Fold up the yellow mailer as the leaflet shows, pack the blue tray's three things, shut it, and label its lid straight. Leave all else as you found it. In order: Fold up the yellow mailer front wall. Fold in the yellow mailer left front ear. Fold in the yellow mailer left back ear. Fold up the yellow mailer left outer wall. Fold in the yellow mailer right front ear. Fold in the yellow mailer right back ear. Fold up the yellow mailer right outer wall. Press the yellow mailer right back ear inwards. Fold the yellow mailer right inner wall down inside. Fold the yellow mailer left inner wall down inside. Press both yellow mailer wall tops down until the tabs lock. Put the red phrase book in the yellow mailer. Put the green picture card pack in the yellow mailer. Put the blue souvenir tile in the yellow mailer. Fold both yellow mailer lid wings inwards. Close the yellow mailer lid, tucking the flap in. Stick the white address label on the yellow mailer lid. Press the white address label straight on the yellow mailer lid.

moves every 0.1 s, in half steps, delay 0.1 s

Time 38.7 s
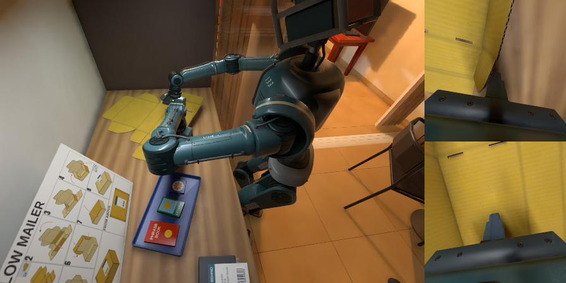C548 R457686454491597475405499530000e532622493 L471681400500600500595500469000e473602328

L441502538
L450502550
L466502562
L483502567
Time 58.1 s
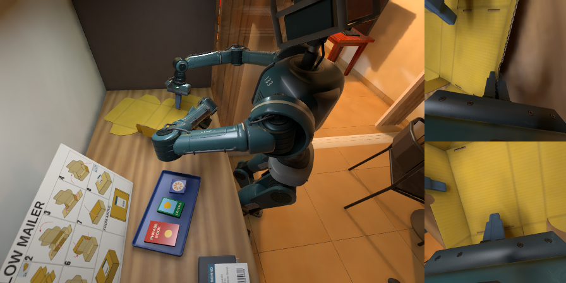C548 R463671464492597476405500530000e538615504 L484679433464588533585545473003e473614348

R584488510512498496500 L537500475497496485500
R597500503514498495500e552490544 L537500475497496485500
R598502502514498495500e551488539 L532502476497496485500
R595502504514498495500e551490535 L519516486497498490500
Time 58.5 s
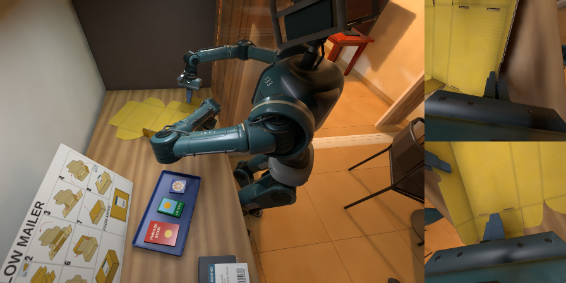C548 R480666467494598482404500529000e548612514 L492679427473592529590535473003e473614345

R597502503512500493500e550494530 L506528495
R597502503512500493500e546494526 L503530498
R595504504512498493500e548494524 L503530498
R591504505512498496500e544492520
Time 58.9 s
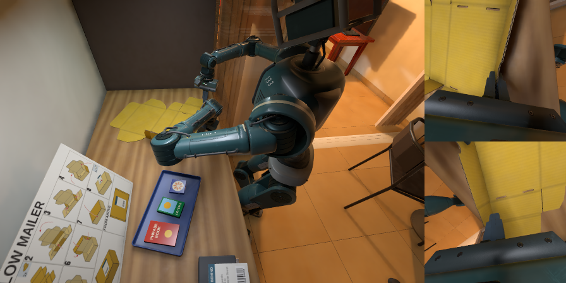C548 R501665468497600492404500529000e559610521 L494679426474592530590534474003e473614344

R584504503511498494500
R554502502506500495500
R521502502503500498500
hold
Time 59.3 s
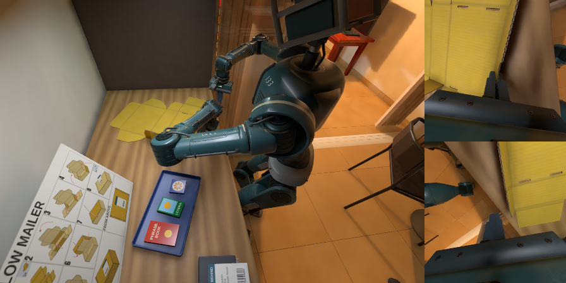C548 R518666468499600500404500528000e568608525 L494679426474592530590534474003e473614344

hold
hold
hold
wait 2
R497502502
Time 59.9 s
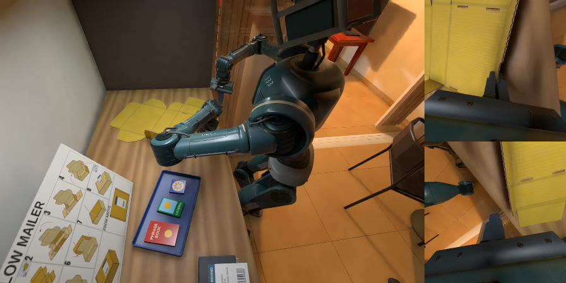C548 R519666468500600500404500528000e568609525 L494679426474592530590534474003e473614344

hold
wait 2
R494530502
R491560502
R491572502
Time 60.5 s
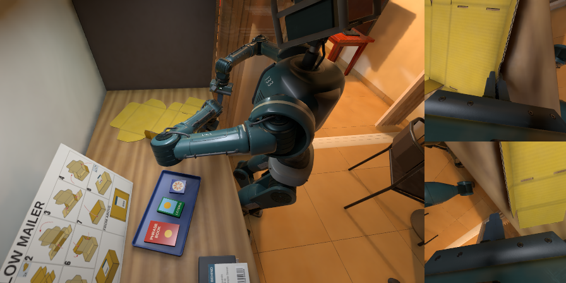C548 R518670469500600500404500528000e568610525 L494679426474592530590534474003e473614344

R486566505
R470542517
R449514528
R436500525
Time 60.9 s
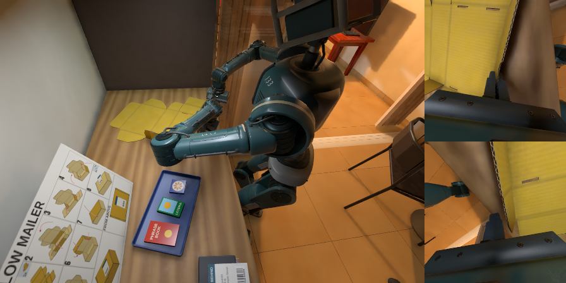C548 R513682471500600500404500528000e567615523 L494679426474592530590534474003e473614344

R431500514
R430502502
R432502488
R440500470e443500467
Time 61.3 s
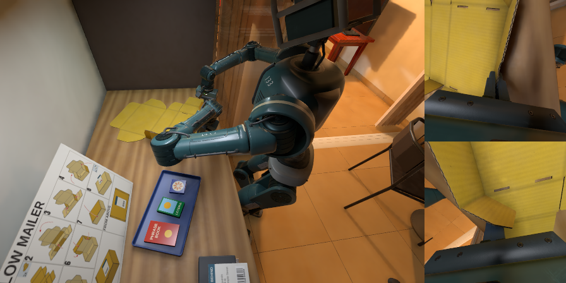C548 R499681473500600500404500528000e559616519 L494679426474592530590534474003e473614344

R451500454e444500464
R467502445
R484502437
R502502436
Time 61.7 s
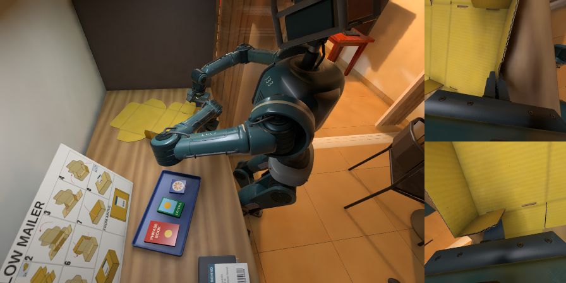C548 R490681463500600500404500528000e547617512 L494679426474592530590534474003e473614344

R513502443499502498500
R501502484499516498500
R483500530500530500500
R481502559500538500500
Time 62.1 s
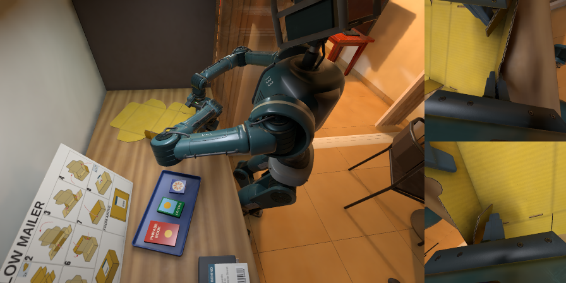C548 R490681455500600500407500536000e543618507 L494679426474592530590534474003e473614344

R491502566500538500500
R505502568500538500500
R517500567500536500500
R514492557499536498500e536486528
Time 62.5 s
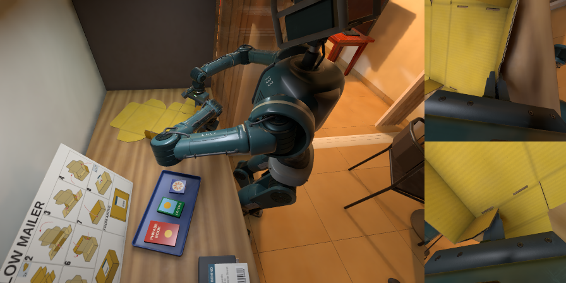C548 R490681470500600501421500561000e549618512 L494679426474592530590534474003e473614344

R502482543499536498500
R489482536500534500500
R479486535500534500500
R471494531500534500500
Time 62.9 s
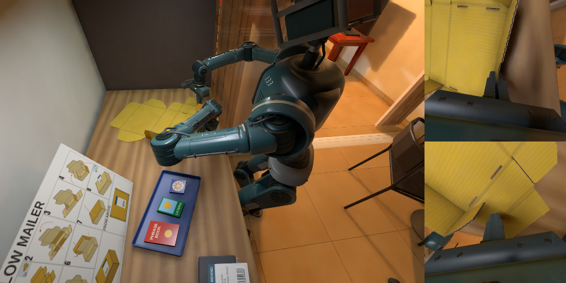C548 R490678479500600500440500580000e554616517 L494679426474592530590534474003e473614344

R465500526500534500500
R461504524500534500500
R461504524500534500500
R461504524500534500500
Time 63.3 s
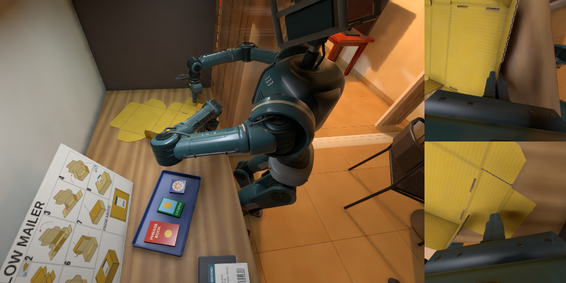C548 R482677485500600500462500593000e551616515 L494679426474592530590534474003e473614344

R461504524500536500500
R461504524500534500500
R461504524500534500500
R462504523500534500500
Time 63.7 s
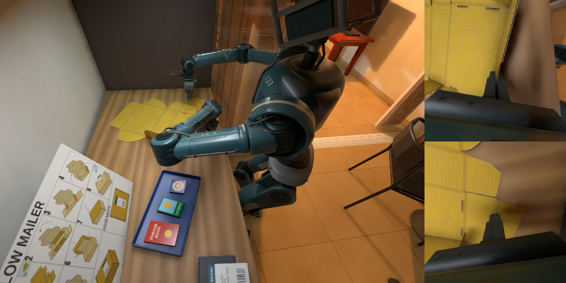C548 R474678490500600500488500599000e547616511 L494679426474592530590534474003e473614344

R462504523500534500500
R461504524500534500500
R462508523500534500500
R470530520500528500500
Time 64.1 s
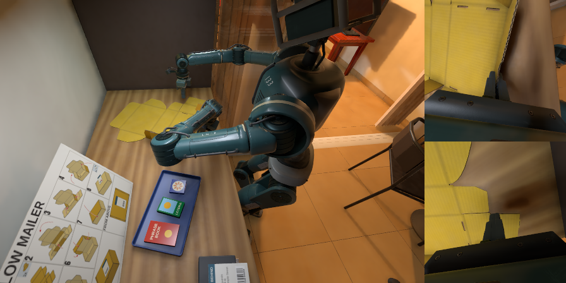C548 R466678495500600500515500599000e541616506 L494679426474592530590534474003e473614344

R479548515500522500500
R490542510
R495526504
R497518500
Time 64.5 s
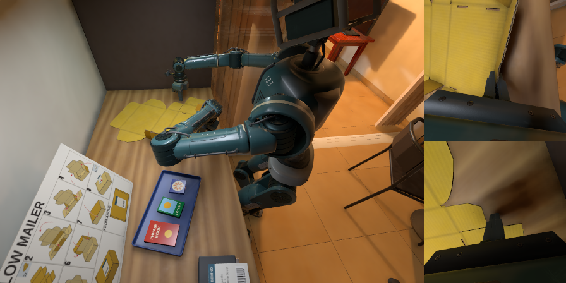C548 R463686498500600500528500596000e536619501 L494679426474592530590534474003e473614344

R499518498
R500512500500502500500
Re498498501
hold
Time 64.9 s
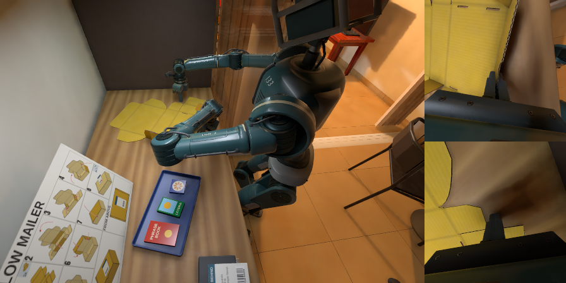C548 R463687498500600500528500596000e536620500 L494679426474592530590534474003e473614344

hold
R496508491
R493506480
R491504474
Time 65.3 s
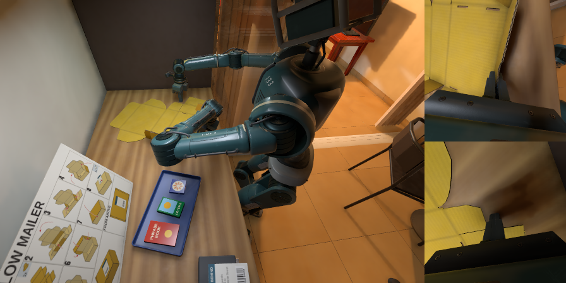C548 R462687497500600500529499596000e536619500 L494679426474592530590534474003e473614344

R491504474
R493504483500498500500
hold
R497504492
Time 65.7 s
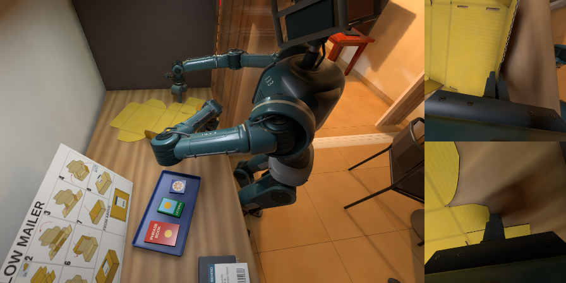C548 R462687494500600501528499596000e535619498 L494679426474592530590534474003e473614344

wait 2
R494502489
R495500486
R495496486
R495488486
R497478485
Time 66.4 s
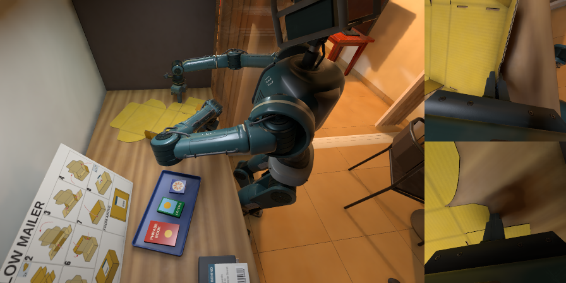C548 R461687494500600502528498596000e535619498 L494679426474592530591534474003e473614344

R495470484
R494460475
R491456472
R500474493
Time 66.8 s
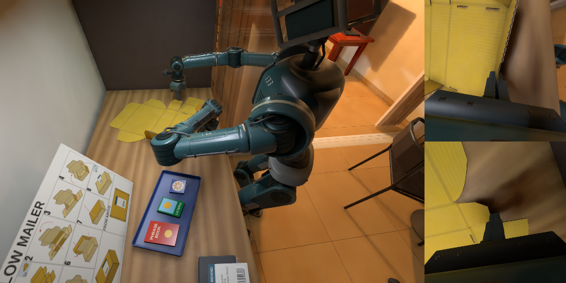C548 R461680492500600502528498596000e535616499 L494679426474592530591534474003e473614344

R507504520
R509530533
R506544528
R501546514
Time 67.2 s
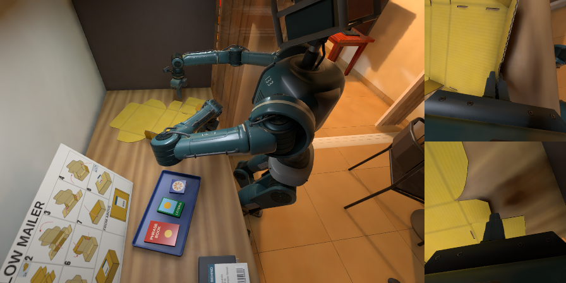C548 R462679494500600500528500596000e536616501 L494679426474592530591534474003e473614344

R497540500
R495524486
R492508479e491496492
R493492480
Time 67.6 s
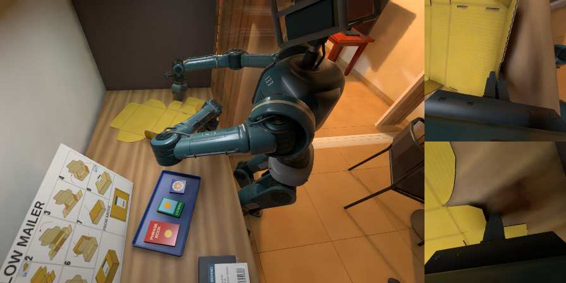C548 R462687495500600500528500596000e536620499 L494679426474592530591534474003e473614344

R494478485
R492464479
R490456470
R486456461
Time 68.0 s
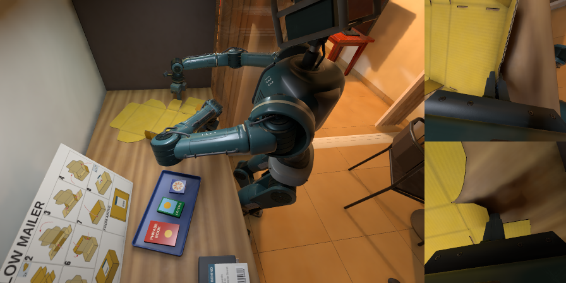C548 R461682492500600501528499596000e534617499 L494679426474592530591534474003e473614344

R486462453
R484474447
R481484444
R481496444
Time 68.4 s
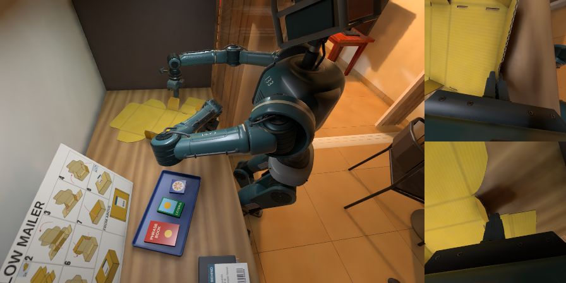C548 R458673483500600500528500596000e532614497 L494679426474592530591534474003e473614344

R482506446
R484520447
R484530452
R487538462
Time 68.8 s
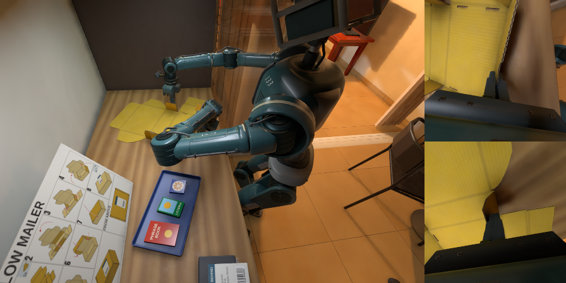C548 R455674471500600500528500596000e527614489 L494679426474592530591534474003e473614344

R490540473
R494530485
R497516492
hold
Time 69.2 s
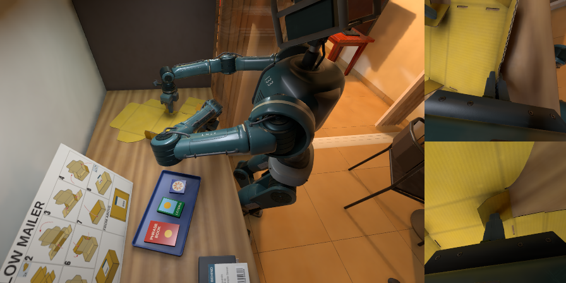C548 R453681464500600500528500596000e525618483 L494679426474592530591534474003e473614344

hold
hold
R498464511e499476516
R502426526499498498500e504458532
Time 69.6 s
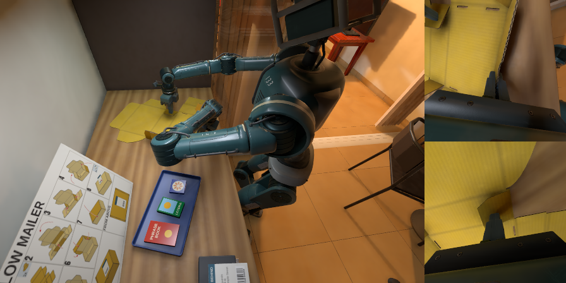C548 R453682464500600500528500596000e525618483 L494679426474592530591534474003e473614344

R507420547
R521440562
R549466566500500500500
R576490563
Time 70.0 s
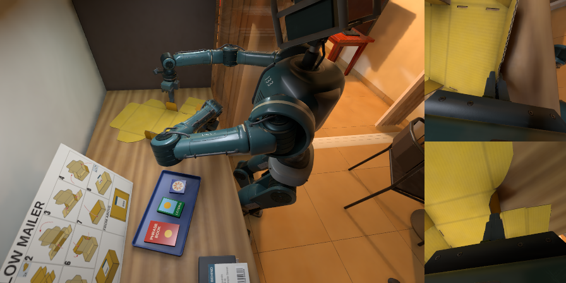C548 R455666473500600500527500596000e528610492 L494679426474592530591534474003e473615344

R585508564
R581518567e579508573
R575530571e579506563
R569540576
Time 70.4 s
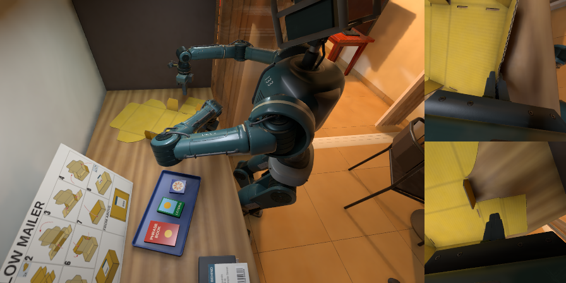C548 R473666487499600500527500596000e544612510 L494679426474592530591534474003e473615344

R563544578
R557546574
R548562564
R534572547
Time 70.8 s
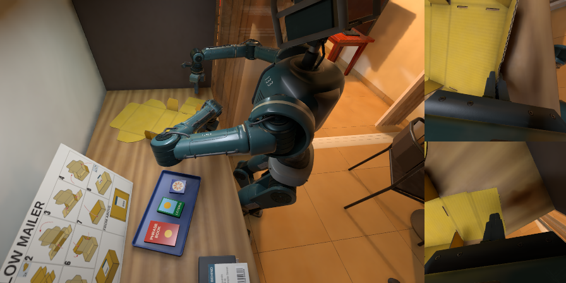C548 R487675503500600500527500596000e560615520 L494679426475592530591534474003e473615344

R516554525
R504530509
R497518500
R497516500
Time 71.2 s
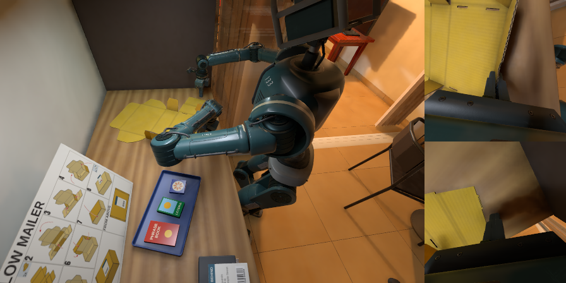C548 R492686510500600500527500596000e565618521 L494679426474592530591534474003e473615344

hold
R500510500
hold
hold
R498506491
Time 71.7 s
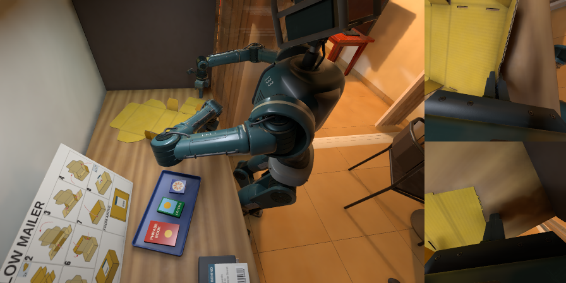C548 R492687509500600500527500596000e565619521 L494679426474592530591534474003e473615344

R499504481
R497504475
R493504478
R495504486e494496499
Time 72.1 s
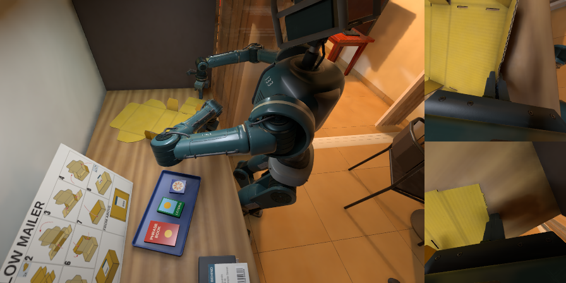C548 R492687506500600500527499596000e564619521 L494679426474592530591534474003e473615344

hold
hold
hold
R496502491 L503528498498500501500
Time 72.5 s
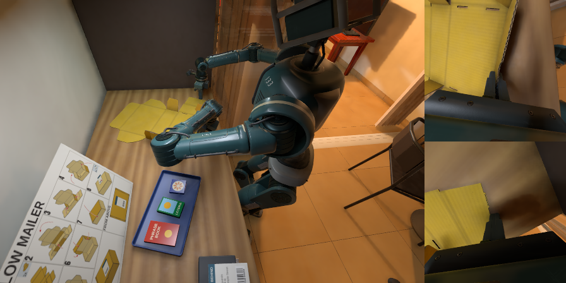C548 R492687506500600501527499596000e563618521 L494679426474592530591534474003e473615344

R495500486 L505530496501500512500
R495496486 L505530496501500514500
R495490486 L505530496501500512500
R494484485 L503528498501500504500
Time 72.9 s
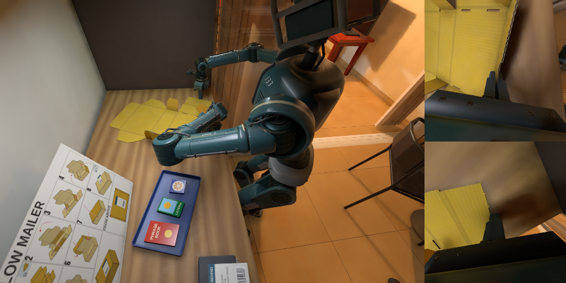C548 R492687506501600502527498596000e563618521 L495680426464587533586545475003e474617345

R493478483 L502528499498500497500
R492472479
R491466474
R489466466496492501500
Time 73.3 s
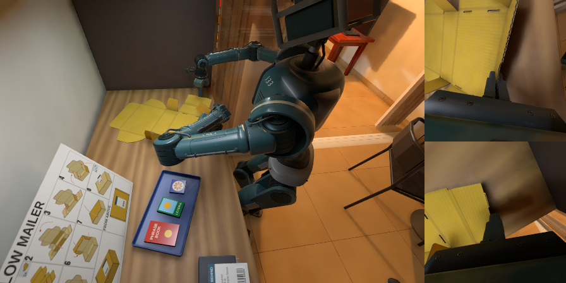C548 R491681505501600502528498596000e563617521 L495680425461585534584548476003e474618346

R488472460496482501500
R486482453496472501500
R487494452496458501500
R490504460494430499500
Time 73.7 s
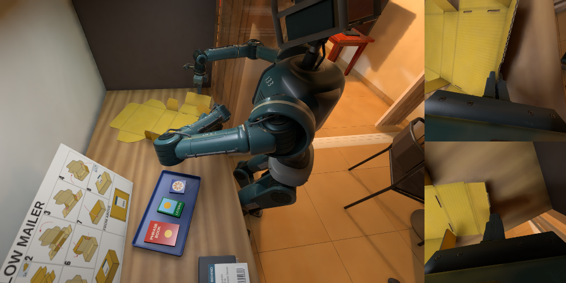C548 R489673499500600502514498599000e561614521 L495680425461585534584548476003e474618346

R495516476496402498500e493496498
R498508497498392501500e500488503 L500526497
R499502498498392501500
R499502498499390498500
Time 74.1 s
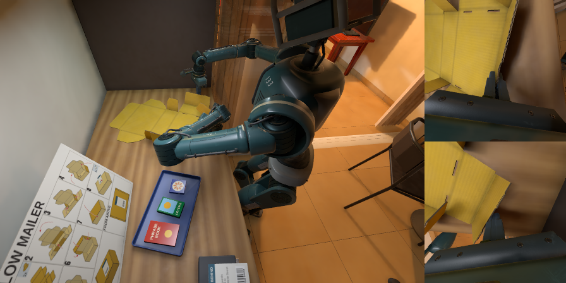C548 R489675495500600501446499584000e559613520 L495680425461585534584548476003e474618346

R498504497500394500500
R497522490500420500500
R494544482500452500500
R492556476500478500500
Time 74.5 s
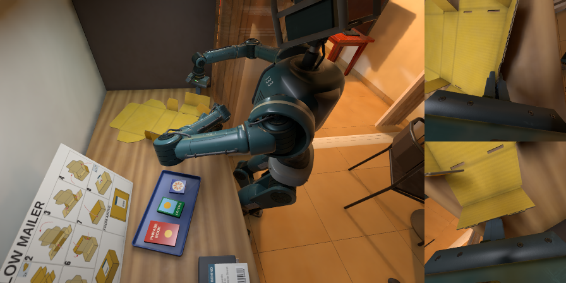C548 R488676494500600500406500533000e558613520 L495680425461585534584548476003e474618346

R494568475
R491540482500498500500
R493522483
R494508489
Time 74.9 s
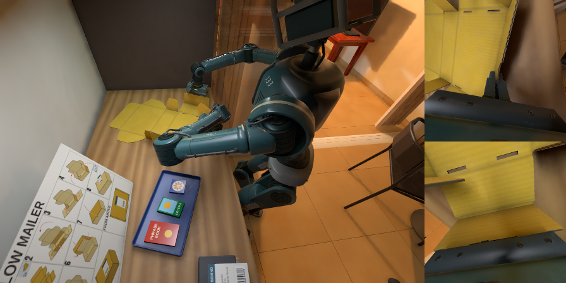C548 R487687489500600500404500527000e556618517 L495680425461585534584548476003e474618346

R494498492
R496482491e497486502
R494466489497500500500
R492456479488500504500
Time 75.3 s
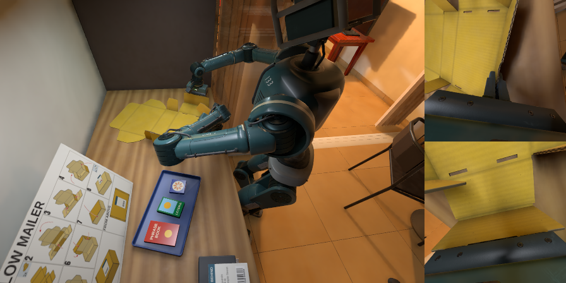C548 R487684489500600501404500527000e555617517 L495680425461585534584548476003e474618346

R489452468478500507500
R485454456470498507500
R482464446469500508500
R480478440469500508500
